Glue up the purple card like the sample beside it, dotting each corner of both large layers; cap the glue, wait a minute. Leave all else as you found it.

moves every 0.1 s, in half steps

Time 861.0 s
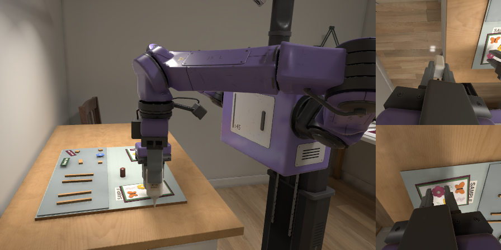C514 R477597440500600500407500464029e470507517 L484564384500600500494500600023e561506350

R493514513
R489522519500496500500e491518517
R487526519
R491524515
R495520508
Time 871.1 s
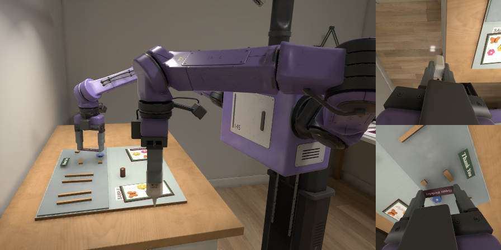C514 R411592501499600500401499510071e474518554 L484564384500600500494500600023e561506350

R620500418500402498500
R620500416500402498500
R618500416500402498500
R618500416500402498500e495498488
R618502416500402498500e490498481
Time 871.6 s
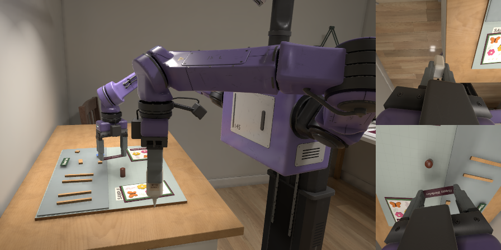C514 R439592482499600500422500437071e475516555 L484564384500600500494500600023e561506350

R620502416500402498500e485500469
R620502416500402498500e483494461 L500498500
R620500416500402498500e480494449
R618500416500402498500e477496440
R618500416500402498500e476498430
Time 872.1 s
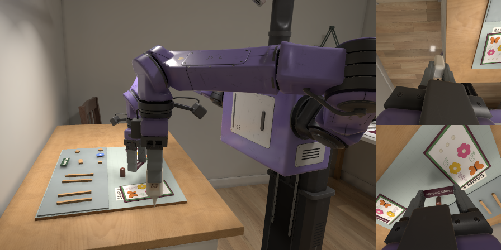C514 R464592464500600501483501401071e471515546 L484564384500600500494500600023e561506350

R614502421498406498500
R601508430498418498500
R580516443498434498500
R551526464500458498500
R527532482500478498500
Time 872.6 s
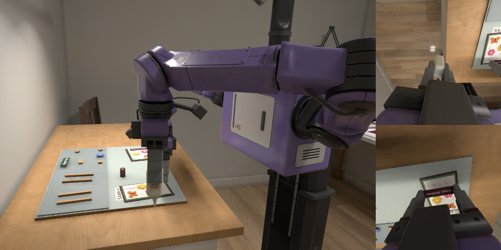C514 R481595452500600501534501406071e467516532 L484564384500600500494500600023e561506350

R509526493
hold
hold
hold
R500512500
R500524502e496518496
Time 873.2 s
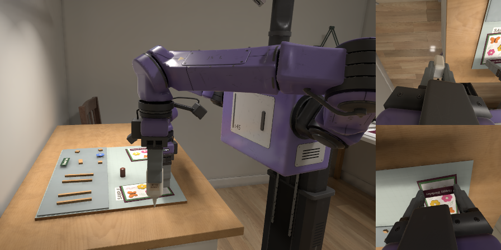C514 R482598451501600500535500406071e466517530 L484564384500600500494500600023e561506350

R500530502e494522498
R500526500
R500516500
hold
hold
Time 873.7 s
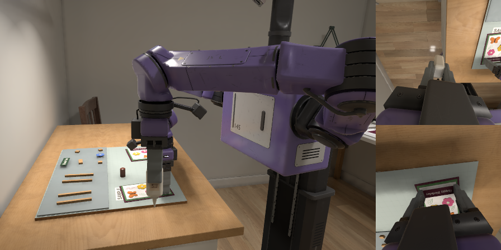C514 R482603452501600500535500406071e466521529 L484564384500600500494500600023e561506350

hold
R500500500500500500506
hold
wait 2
R500498500
R500496500
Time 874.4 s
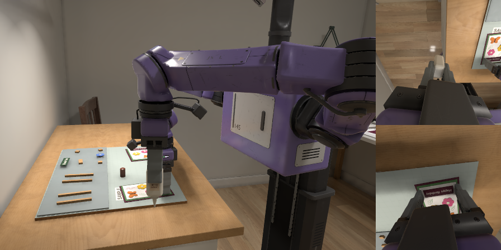C514 R482603452501600500535500406077e466521529 L484564384500600500494500600023e561506350

R500492500
hold
R500496500500500500469
hold
R500504500
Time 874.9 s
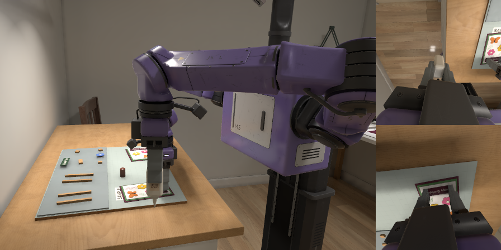C514 R482602451501600500535500406046e466520529 L484564384500600500494500600023e561506350

R500506500
R500508502
R500506502
hold
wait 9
R502486500
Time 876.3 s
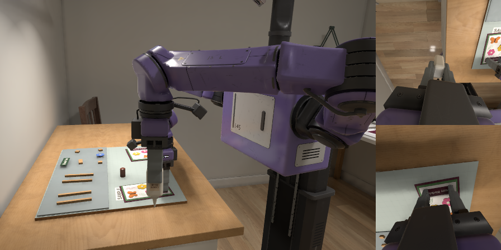C514 R482603451500600500535500406046e466520529 L484564384500600500494500600023e561506350

R500466502500502500500
R494440502500514500500
R487428507500532500491e514462521
R477442514500560500500
R468466521500584500500
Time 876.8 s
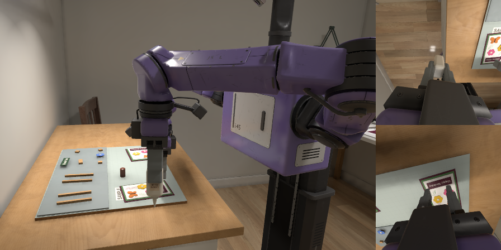C514 R481593452500600500525500403037e468514533 L484564384500600500494500600023e561506350

R460488523500602500500
R458498523500608500500e514476521
R458500525502608500500e512480519
R460500525502608500500e512482519
R458498525500608500500
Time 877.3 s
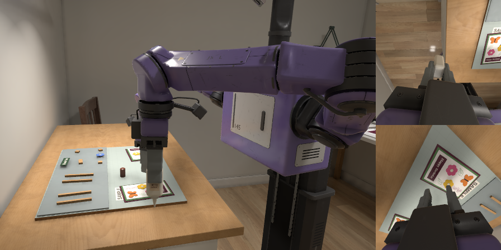C514 R472591458500600500447500415037e471509537 L484564384500600500494500600023e561506350

R458500525500608500500
R458500525500608500500
R458500525500608500500e515478511
R458500523500608500500e513480509
R458500525500608500500e513480507
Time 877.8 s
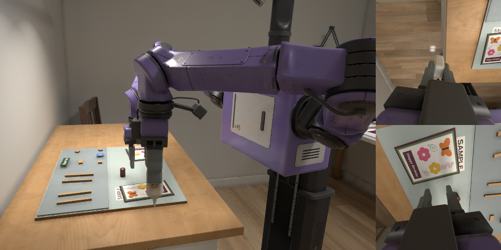C514 R463591463500600499402500479037e474504540 L484564384500600500494500600023e561506350

R458500525502608500500e514476501
R458500525502608500500e514474499
R458498525502608500500e516474495
R458498525500608500500e516474495
R458500525500606500500e513476493
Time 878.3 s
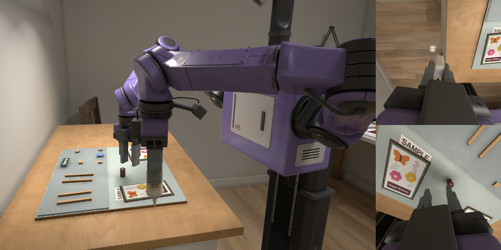C514 R455591468500600500412500548037e477499540 L484564384500600500494500600023e561506350

R462500523500598502500e513476489
R469500519500578502500e509480489
R479500512502556500500e507486491
R489498507500530500500
R494500502500514500500
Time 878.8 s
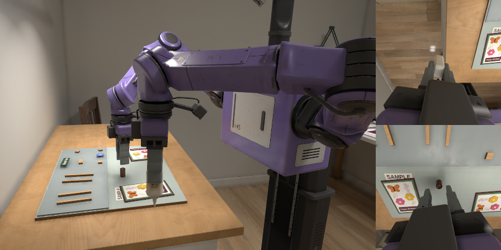C514 R447591472500600500457500590037e479495538 L484564384500600500494500600023e561506350

hold
R500500500
hold
R502502500
R502512500
R502526502
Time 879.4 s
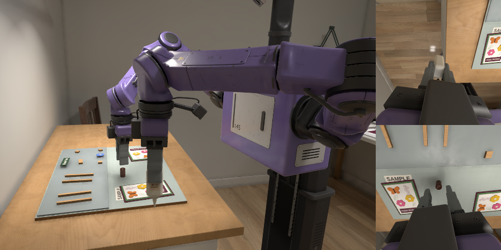C514 R447591472500600500458500591037e479495538 L484564384500600500494500600023e561506350

R502542502
R500550502
R500550500
R500542500
R500526500
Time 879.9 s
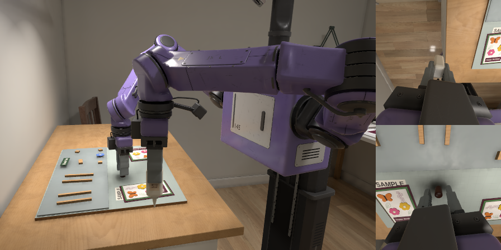C514 R447601472500600500458500591037e476498535 L484564384500600500494500600023e561506350

hold
hold
R502500500
hold
R500500500500500500470
R500500500
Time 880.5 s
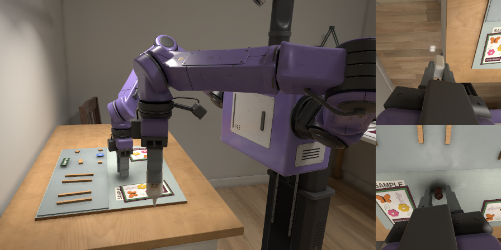C514 R448602472500600500458500591035e476498535 L484564384500600500494500600023e561506350

hold
hold
R500498500 L500500502502500500500
R500484500e503500510 L499500508512498503500
R500466500 L495500516525496506500
R502436496494500496500 L490500531543492511500
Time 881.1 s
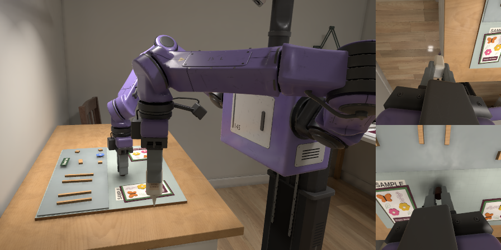C514 R447600472500600500458500591017e476498536 L484564385499600505493495600023e562507349

R505412490487500493500 L487500543559488515500
R510402479471500486500e522502570 L484500549570486518500
R515408467454500478500 L484498551576486518500
R517430461442500473500 L482494550576486518500e539572467
R517448457435500469500 L482492550576486518500e540574471
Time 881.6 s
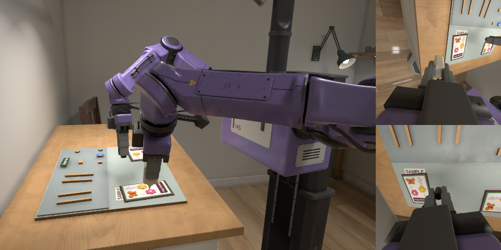C514 R450582467510597477460525588017e480500550 L481564395485586550488449585023e569518343

R517460457433500469500 L482492548576484520500
R518462454433500469500 L484490545576484520500
R519460456433500469500 L484488545576486520500
R519458458433500469500 L483486543576486520500
R517456461433500469500 L483486543576486520500
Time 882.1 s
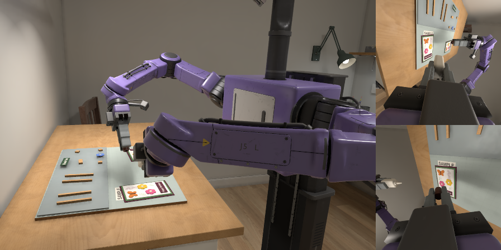C514 R454573458530571436470570565017e480515563 L477561405469545584491411545023e576533339

R515456463433500469500 L483486539574486518500
R515454463433500469500 L481488544565486515500
R515454463433500469500 L478492548551490512500
R515454463433500469500 L478496550533494507500
R515458463437500471500 L479498544
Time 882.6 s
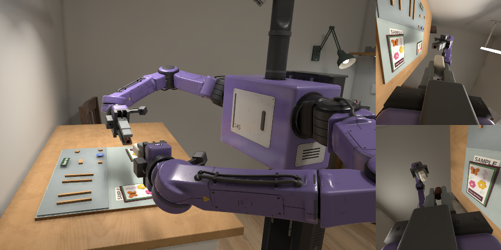C514 R457564450541526412489597523017e479528566 L473559414459502591499400502023e575545339

R520468454452502478500 L486498529506498502500e484518505
R526478446469500484500
R529488439485500493500
R529496441
R524500450
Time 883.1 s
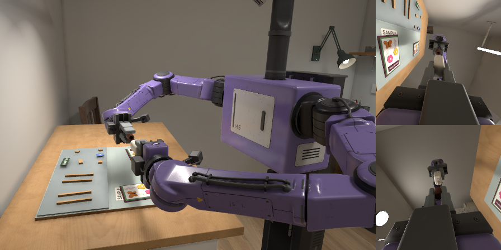C514 R461559439542500409500600500017e474534561 L471559418458500591500400500023e573547340

R521502460
R517500467
R516498473
R511498481
hold
